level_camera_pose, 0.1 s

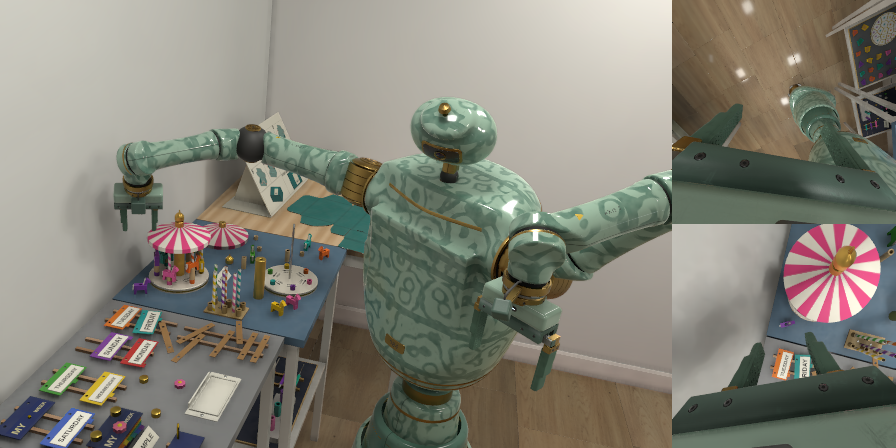R -413 735 1467, -8 95 30, 97 0 25, 58. L 330 593 833, 0 100 0, -64 0 77, 110. Base. Camera 948, 4 42 91, 99 -11 0
R397684617492595530597500525058 L583648458500600500436500577110 B500500500

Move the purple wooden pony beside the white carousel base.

R397696617492595530597500525058 L582648458
